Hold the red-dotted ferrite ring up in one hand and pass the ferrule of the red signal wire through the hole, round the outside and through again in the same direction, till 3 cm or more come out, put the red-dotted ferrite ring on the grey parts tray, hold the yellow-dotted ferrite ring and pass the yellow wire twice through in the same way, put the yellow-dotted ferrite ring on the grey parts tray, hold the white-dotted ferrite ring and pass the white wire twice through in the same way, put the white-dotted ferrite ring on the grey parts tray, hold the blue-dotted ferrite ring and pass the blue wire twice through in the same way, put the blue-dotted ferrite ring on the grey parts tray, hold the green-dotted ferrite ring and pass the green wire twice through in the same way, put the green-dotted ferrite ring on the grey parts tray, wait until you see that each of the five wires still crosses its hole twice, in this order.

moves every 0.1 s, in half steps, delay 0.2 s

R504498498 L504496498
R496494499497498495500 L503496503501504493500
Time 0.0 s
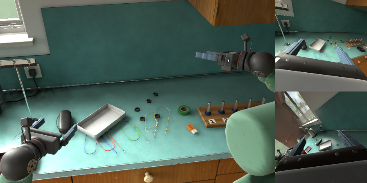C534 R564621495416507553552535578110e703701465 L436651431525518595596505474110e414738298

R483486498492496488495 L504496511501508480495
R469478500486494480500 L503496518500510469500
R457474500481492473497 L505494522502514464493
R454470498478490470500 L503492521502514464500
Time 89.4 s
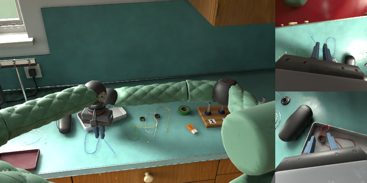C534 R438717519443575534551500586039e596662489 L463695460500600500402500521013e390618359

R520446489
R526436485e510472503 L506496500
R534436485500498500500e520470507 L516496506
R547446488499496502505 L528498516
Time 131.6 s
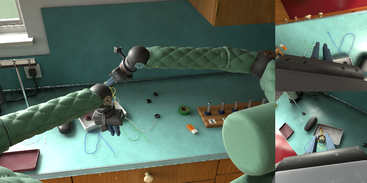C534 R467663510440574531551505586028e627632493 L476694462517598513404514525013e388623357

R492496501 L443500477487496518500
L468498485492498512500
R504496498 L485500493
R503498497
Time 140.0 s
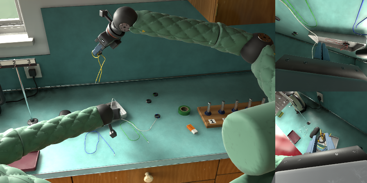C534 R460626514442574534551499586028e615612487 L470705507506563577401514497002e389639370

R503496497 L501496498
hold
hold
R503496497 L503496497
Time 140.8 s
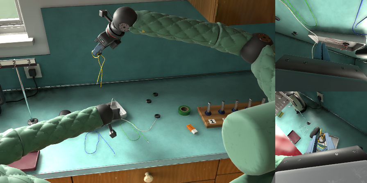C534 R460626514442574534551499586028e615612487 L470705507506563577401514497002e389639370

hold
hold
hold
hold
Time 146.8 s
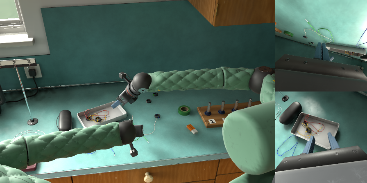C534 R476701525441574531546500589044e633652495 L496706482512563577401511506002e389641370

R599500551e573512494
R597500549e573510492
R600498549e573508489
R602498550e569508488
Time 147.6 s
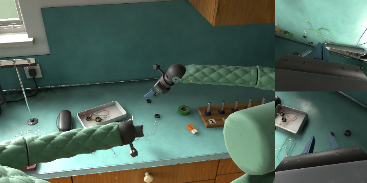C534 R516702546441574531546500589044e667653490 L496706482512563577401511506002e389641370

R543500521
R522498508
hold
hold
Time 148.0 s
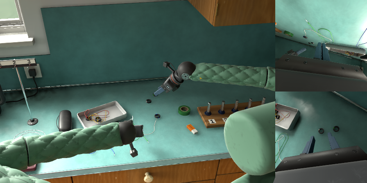C534 R526702551441574531546500589044e677655488 L496706482512563577401511506002e389641370

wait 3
R501498498
hold
hold
R501496498
hold
R500498500 L504498498499500502500
R494506500 L517502496490496499500
R485518503 L529504493480494499500
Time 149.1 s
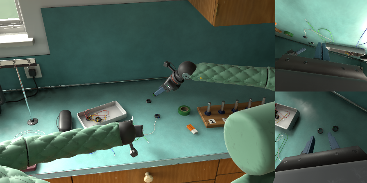C534 R527702551441575531546500589044e677655487 L496706482512563577401511506002e389641370

R475530508 L542508491473490498500
R468536512499498502500e451522514 L548510491467488498500
R467536511 L552512489464486498500
R471534509 L552508489464486498500
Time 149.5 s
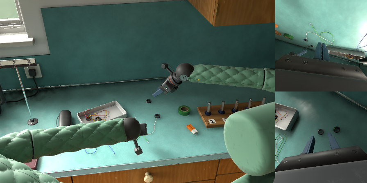C534 R523706553441575531546500589044e674657488 L500708481510571569401513501002e392638377

R476532506 L550510485466488497500e550474574
R479524506 L550506488466488497500
R485522505e468520507 L551508486464488496500
R489516504 L550506488466486497500
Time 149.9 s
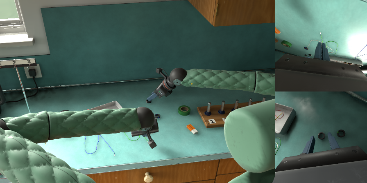C534 R517714555440575530546501589044e667660490 L510711479505586551402513488002e401630393

R493514502 L550510485466486497500
R496510502500500500460 L547512485466488497500
R497502500500500500460 L543514487466490497500
R500498497500500500460 L540514490469490497500e541512554
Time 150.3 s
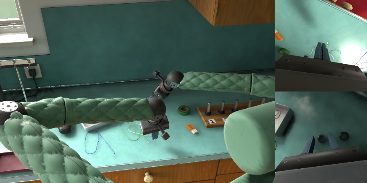C534 R514719556440574530546501589044e663662491 L520713477503596528404510476002e410627405

R501496496502500501460 L538518490470488498500e542512552
L533520489473488498500
L529518491476490498500
R500494497 L524514494479492497500
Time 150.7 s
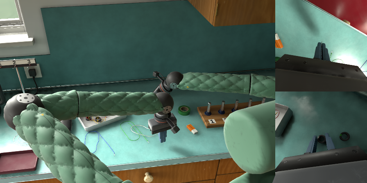C534 R514719557440574530546501589028e663663491 L529716475504600506406505466002e418627416

R503482497 L518510494483494498500
R505466497 L512508495489496498512
R508444494
R509432492 L503500497497500500500
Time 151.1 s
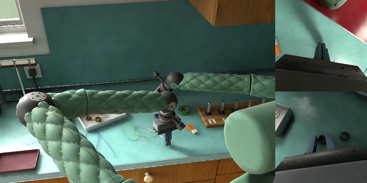C534 R514719557440574530546501589028e664663491 L534720474505599490408501460002e424631422

R508436491
R505454494 L500494497
R503476497 L498482499
L497466500
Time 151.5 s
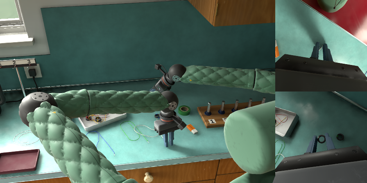C534 R516707556440574530546501589028e666657491 L535721473505599487409500460014e424632423

R500496497 L493450508504498501500
L490440518507496504500e504468495
L483440533512494505500
R500496497 L476446543515492507500
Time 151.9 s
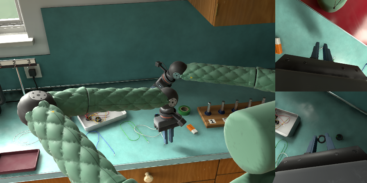C534 R516704556440574530545501589028e667656491 L534715474505599488409500459014e424629421

L476460540515492507500
L481470531510494506500
L490484518506496502500
L495492506
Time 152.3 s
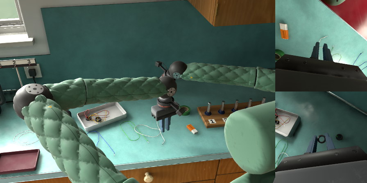C534 R516704556440574530546501589028e667656491 L530705482501600497411500455014e424622419

hold
L500496497
hold
hold
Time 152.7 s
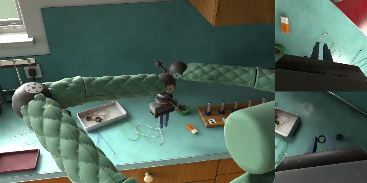C534 R516704556440574530546501589028e667656491 L528703484500600500412500453014e424621419

L500498497
hold
L498498496
hold
hold
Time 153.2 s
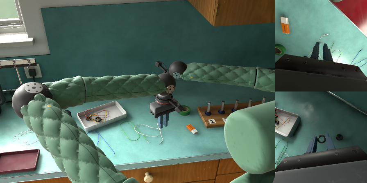C534 R516704556440574530546501589028e667656491 L528703484500600500412500453014e424621419

hold
L500506497502512501500
L498514496502522501500
L500520494500530500500e502522510
L500522494500534500500e502522510
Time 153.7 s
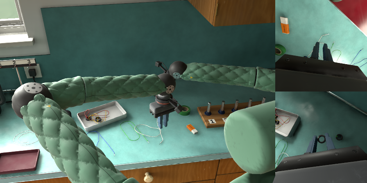C534 R516704556440574530546501589028e667656491 L528703484500600500410500456014e424621419

L498522493500536500500e502524510
L499522492500536500500
L498520493500534500500
L500522494500534500500
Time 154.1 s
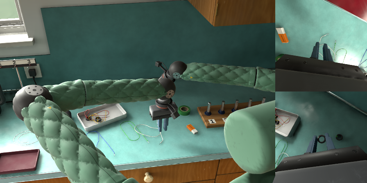C534 R516704556440574530546501589028e667656491 L528708483500600500403500477014e423624419

L500524494500534500500
L501524493500534500500
L498526493500528500500
L500528494500520500500e505520510
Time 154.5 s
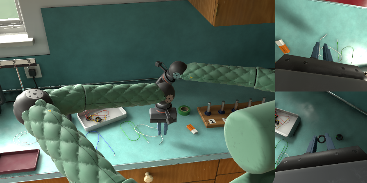C534 R516704556440574530546501589028e667656491 L528714483500600500400500502014e422628420

L500530497500510500500
L501524498
L500514497
R500496494 L500504497500500500486
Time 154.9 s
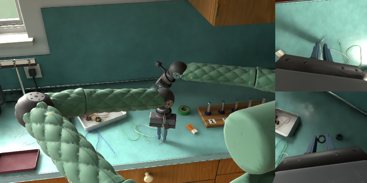C534 R516704556440574530546501589028e667656491 L528720482500600500401500517014e423631421

R498498480496502499500e490502502
R497500461492502501500e492504501
R494504434485504503500e500510500
R495506411479504506500e507512498 L500500497502498501500
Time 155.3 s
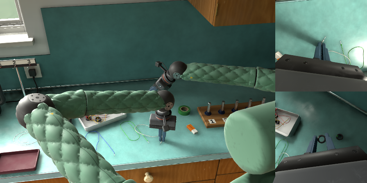C534 R516704554440574530546502589028e667656491 L528722482500600500401500517000e423632421

R502512391474506506500 L501498490500488500500
R510502387471508507500 L503494481500478500500
R528510382467508508500 L505490475500468500500
R547508387465508510500e557528480 L505488473500464500500
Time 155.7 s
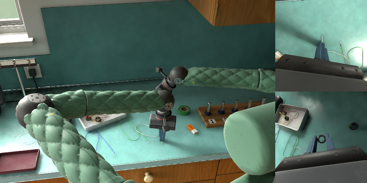C534 R515706538438575522549515586028e671656489 L528722482500600500401500514000e423632421

R563508399467506508500 L507494467500468500500
R574508405467506508500 L508500460500474500500
R577510408467508508500 L510504461500480500500e502502501
R574508408465508510500 L509502465500484500513e502500501
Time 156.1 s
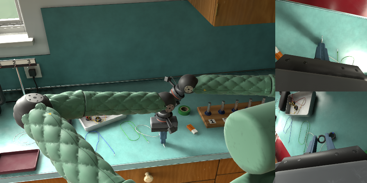C534 R524708516435575508552537577028e683660485 L529720476500600500400500491000e421631420

R562506400464508508500 L505500478500490500500e500506503
R547506396462508510500 L499500492
R527504389461510509500 L495498509
R510502390460510510500e528528479 L493498520
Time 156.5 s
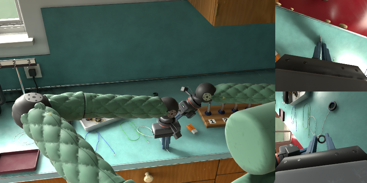C534 R538710497430571495553557562028e700665476 L531721470499600500402499479013e421630419

R491498387460508510500e511526491 L492496528
R483498391462508510500e501530496 L492498530
R475496391465508510500e490530502 L491500535
R472492397469506508500 L491502535
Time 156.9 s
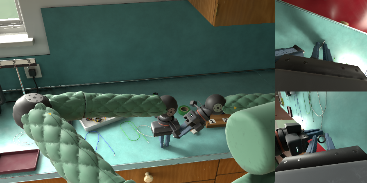C534 R542711475424563481553575540028e708670471 L530721473500600500402500479013e421631419

R480496425476506506500 L492496530
R486496446482504506500 L493496526
R493496471490502502500 L495496515
hold
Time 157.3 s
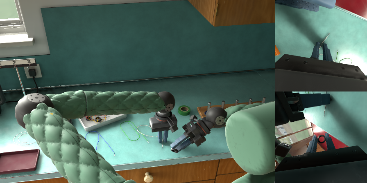C534 R537711456420553473549585519028e707674471 L528721481500600500402500479013e422632421

R498498496500500500500
hold
hold
hold
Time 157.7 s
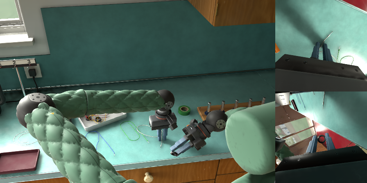C534 R536711452419551471549586515028e706675471 L528721483500600500402500479013e423632421

R497498497 L498498499
R495498496 L497498497
hold
hold
L498496499
